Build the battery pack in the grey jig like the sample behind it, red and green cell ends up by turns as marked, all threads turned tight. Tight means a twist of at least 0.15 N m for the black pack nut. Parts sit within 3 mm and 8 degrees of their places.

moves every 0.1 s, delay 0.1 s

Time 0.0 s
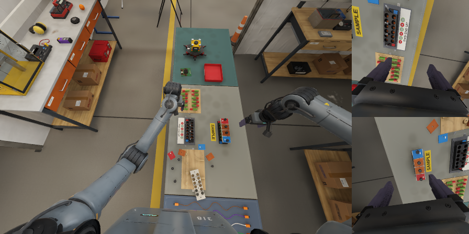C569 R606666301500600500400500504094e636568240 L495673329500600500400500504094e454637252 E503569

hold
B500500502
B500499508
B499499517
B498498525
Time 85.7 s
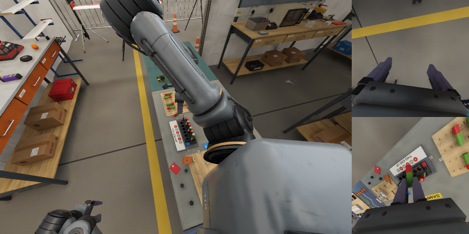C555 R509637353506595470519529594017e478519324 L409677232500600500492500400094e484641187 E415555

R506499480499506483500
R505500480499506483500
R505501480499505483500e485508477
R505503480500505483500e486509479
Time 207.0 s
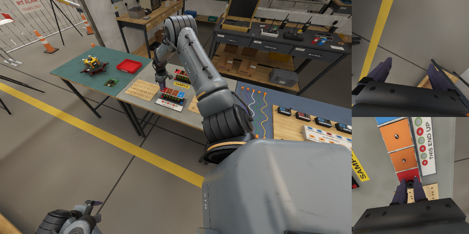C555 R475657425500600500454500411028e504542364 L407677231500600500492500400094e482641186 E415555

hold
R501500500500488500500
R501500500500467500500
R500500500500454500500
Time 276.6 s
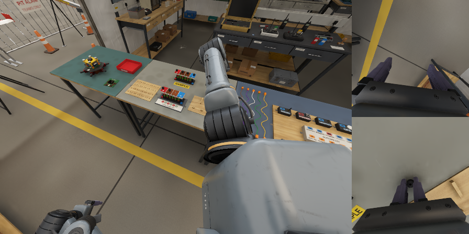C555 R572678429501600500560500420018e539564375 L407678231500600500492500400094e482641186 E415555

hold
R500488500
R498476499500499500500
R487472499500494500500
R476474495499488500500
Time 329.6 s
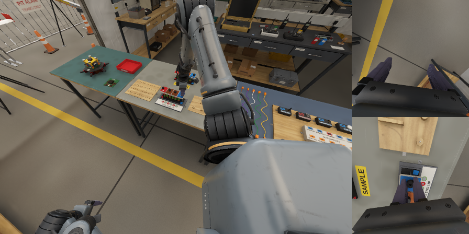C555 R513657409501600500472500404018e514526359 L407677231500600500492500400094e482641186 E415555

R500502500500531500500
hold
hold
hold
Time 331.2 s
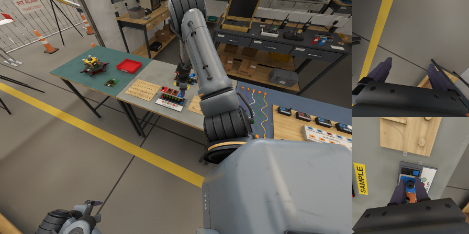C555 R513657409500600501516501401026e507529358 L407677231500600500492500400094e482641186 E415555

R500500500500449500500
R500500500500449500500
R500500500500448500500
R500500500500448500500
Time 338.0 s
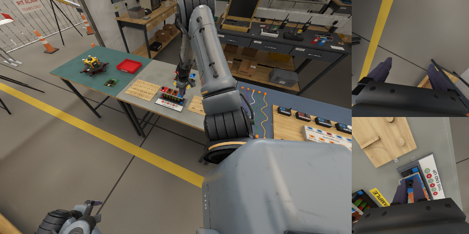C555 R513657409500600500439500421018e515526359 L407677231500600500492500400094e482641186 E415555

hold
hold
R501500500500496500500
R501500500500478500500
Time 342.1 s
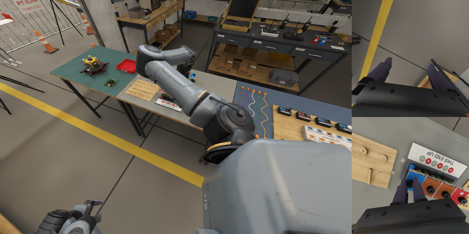C555 R513657409500600500401500487018e477560351 L407677231500600500492500400094e482641186 E415555

R500500500500522500500e503490501
R500500500500541500500
R500500500500549500500
R500500500500551500500
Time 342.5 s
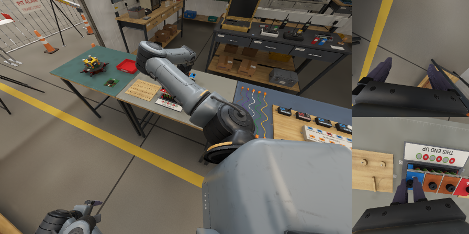C555 R513657409500600500404500529018e479555352 L407677231500600500492500400094e482641186 E415555

R500500500500552500500e509482503
R500500500500551500500
R500500500500551500500
R500500500501552500500
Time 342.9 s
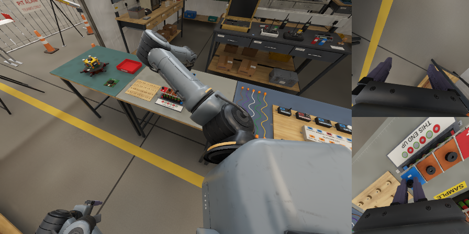C555 R513657409500600500452500588018e483548353 L407677231500600500492500400094e482641186 E415555

R499500500501552500500e513482503
R499500500500551501500
R499500500501551501500
R499500500501551501500
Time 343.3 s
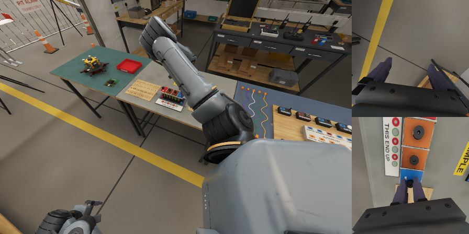C555 R513657409500600500529500596018e489540354 L407677231501600500492500400094e482641186 E415555

R499500500500551501500
R500500500500551500500e517485504
R500500500500551500500
R500500500500552500500
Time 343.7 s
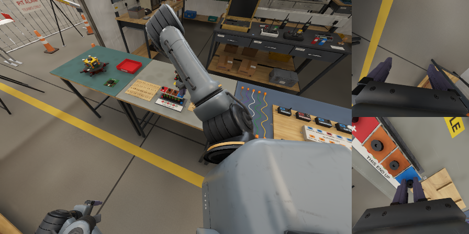C555 R513657409500600500588500548018e496534356 L407677231500600500492500400094e482641186 E415555

R500500500501552500500
R500500500501551500500
R500500500500551500500e521490504
R500500500500551501500
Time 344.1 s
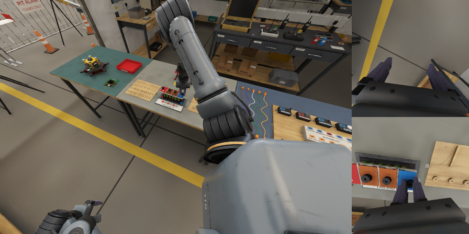C555 R513657409500600501596500471018e504530357 L407677231500600500492500400094e482641186 E415555

R500500500500551501500
R500500500500551500500
R500500500500552500500
R500500500500552501500
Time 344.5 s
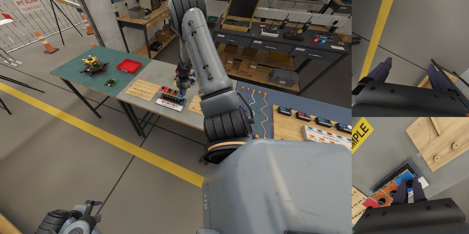C555 R513657409501600500548500412018e512527359 L407677231500600500492500400094e482641186 E415555

R500500500500551501500e509498502
R500500500500551500500e500500500
R500500500500551500500e498500499
R500500500500548500500
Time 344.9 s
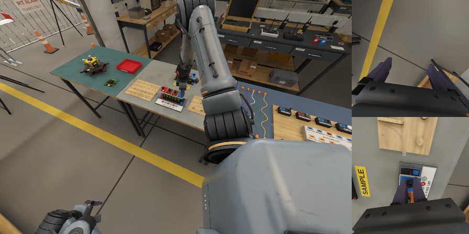C555 R513657409500600500471500404018e514527359 L407677231500600500492500400094e482641186 E415555

R500500500500530500500
hold
hold
hold
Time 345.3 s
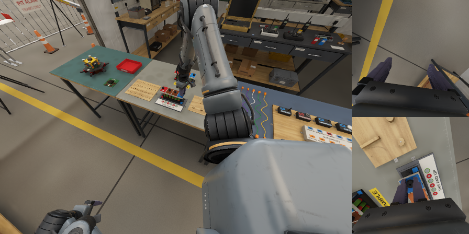C555 R512656412500600500439500421018e515525363 L405676235500600500492500400094e481640190 E415555

R500500500500500500510
R500500500500500500508
hold
hold
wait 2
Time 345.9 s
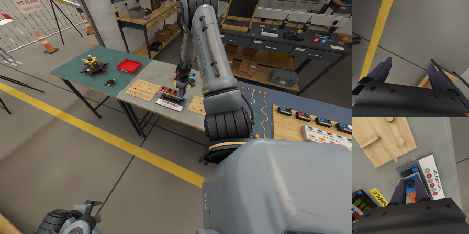C555 R512656412500600500439500421026e515525363 L406676235500600500492500400094e481640190 E415555

R500500500500488500500
R500500500500468500500
R500500500500454500500
R500500500500449500500
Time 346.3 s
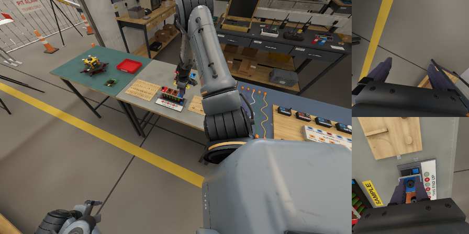C555 R512656412500600500477500403026e510526362 L405676235500600500492500400094e481640190 E415555

R500500500500448500500
R500500500500448500500
R500500500500449500500
R500500500500449500500
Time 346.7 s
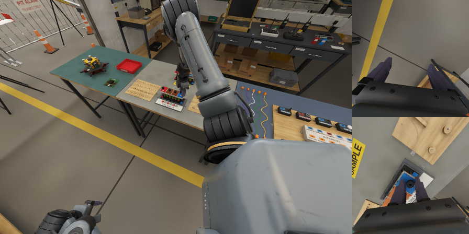C555 R512656412500600500553500415026e501529360 L406676235500600500492500400094e481640190 E415555

R500500500500449500500
R500500500500449500500
R500500501500449500500
R500500500500449500500
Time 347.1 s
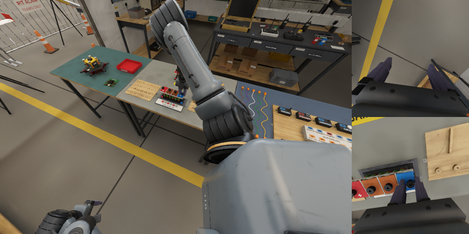C555 R512656412500600500597500477026e493534359 L405676235500600500492500400094e481640190 E415555

R500500500500449500500
R500500500500448500500
R500500500500448500500
R500500500500449500500e489513498
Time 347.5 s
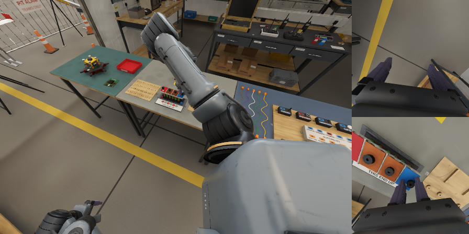C555 R512656412500600501585500553026e486541357 L405676235500600500492500400094e481640190 E415555

R500500500500449500500
R500500500500449500500
R500500500500449500500
R500500500500449500500
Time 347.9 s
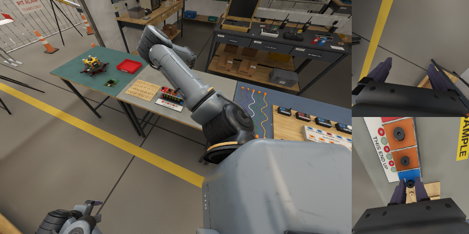C555 R513657409500600501523499597026e482550352 L407678231500600500492500400094e482641186 E415555

R500500500500449500500
R500500500500448500500e493516498
R500500500500448499500
R500500500500449499500
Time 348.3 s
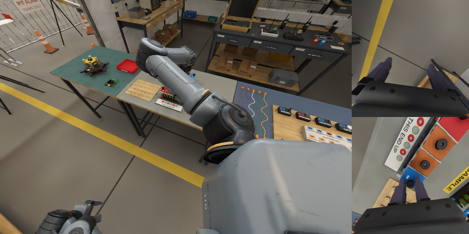C555 R513657409500600501447500585026e478557351 L407678231500600500492500400094e482641186 E415555

R500500500500449500500e499505500
R500500500499449500500e501500501
R501500500499449500500e501500501
R500500500500448500500e500501500
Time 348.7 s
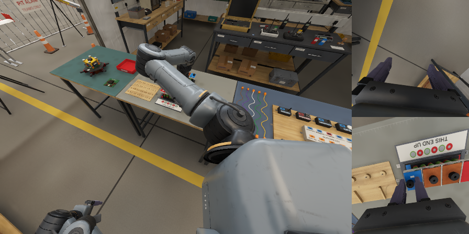C555 R513657409500600500403500523026e478559351 L407677231500600500492500400094e482641186 E415555

R500500500500460500500
R500500500500481500500
hold
hold
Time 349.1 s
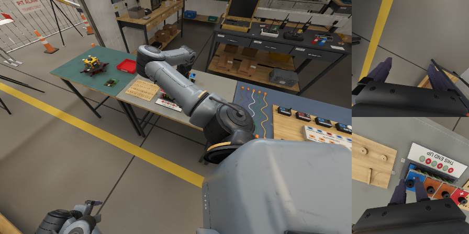C555 R513657409500600500401500486026e477560351 L407677231500600500492500400094e482641186 E415555

R500500500500501500474
hold
hold
hold
hold
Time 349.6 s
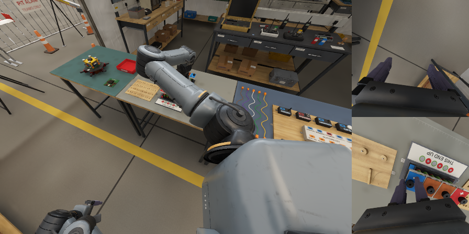C555 R513657409500600500401500487018e477560351 L407677231500600500492500400094e482641186 E415555

hold
R500500500500511500500
R500500500500532500500
R500500500500547500500
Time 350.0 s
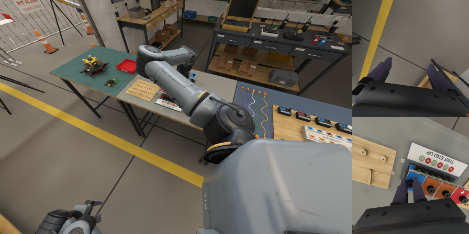C555 R513657409500600500400500501018e478559351 L407677231500600500492500400094e482641186 E415555

R500500500500551500500e507481502
R500500500500551500500
R500500500500552500500
R500500500500552500500
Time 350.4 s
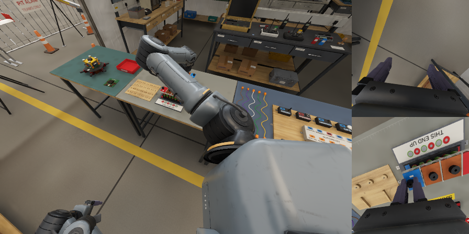C555 R513657409500600500429500570018e481551352 L407677231500600500492500400094e482641186 E415555

R500500500500551501500
R499500500501551501500e512482503
R499500500501551500500
R499500500500551500500
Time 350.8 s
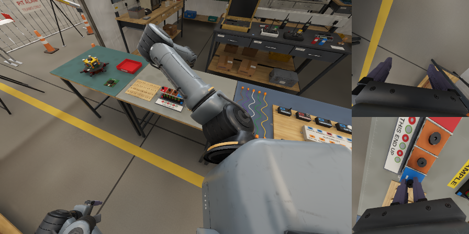C555 R513657409500600500500500600018e486544353 L407677231500600500492500400094e482641186 E415555

R499500500500552501500
R499500500501552501500e516483504
R499500500501551501500
R500500501500551500500
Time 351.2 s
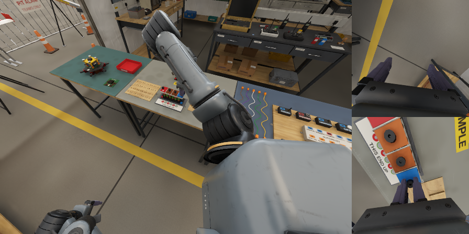C555 R512656412500600500571500571018e491536358 L406676235500600500492500400094e481640190 E415555

R500500501500551500500
R500500501501552500500
R499500500501552501500e520487504
R499500500501551501500
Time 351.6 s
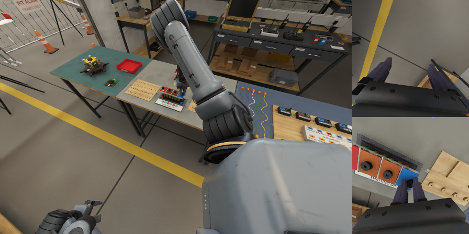C555 R513657409500600500600500500017e500532357 L407677231500600500492500400094e482641187 E415555

R500500500500551500500
R500500500500551501500
R500500500500551501500
R500500500500551501500
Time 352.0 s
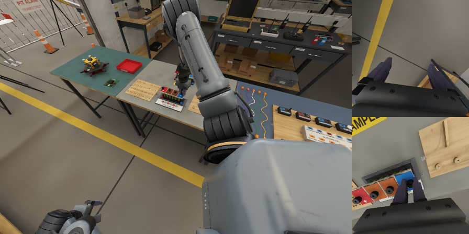C555 R513657409500600501571500430017e508528358 L407677231500600500492500400094e482641187 E415555

R500500500500552501500e524494505
R500500500500552501500e516497503
R500500500500551501500e506499501
R500500500500551500500e503500501
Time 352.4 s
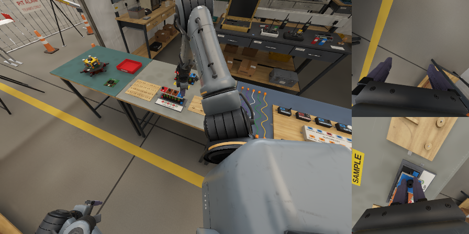C555 R513657409500600500510500400017e514527359 L407677231501600500492500400094e482641186 E415555

R500500500500551500500e501500500
R500500500500540500500
R500500500500519500500
hold
